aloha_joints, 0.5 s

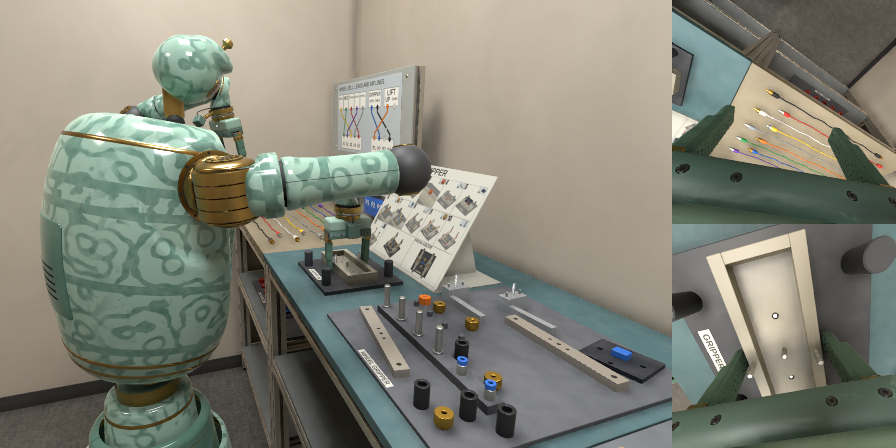R joints 108 28 -104 104 -115 92 -22, 481 -98 32, 1 1 -100, 94 -34 0, 86. L joints 156 69 -107 127 158 -123 101, 378 299 273, 21 0 -98, -1 100 0, 110. Torso joints 250. Base. Camera -214 -864 388, 63 74 -24, 76 -65 0
[2.723, 1.211, -1.870, 2.222, 2.761, -2.150, 1.762, 1.00, 1.882, 0.491, -1.824, 1.823, -2.008, 1.605, -0.383, 0.78, 0.250, 0.000, 0.000, 0.000]

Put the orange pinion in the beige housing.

[2.723, 1.211, -1.870, 2.223, 2.762, -2.150, 1.762, 1.00, 1.951, 0.510, -1.799, 1.837, -1.960, 1.662, -0.422, 0.78, 0.250, 0.000, 0.000, 0.000]
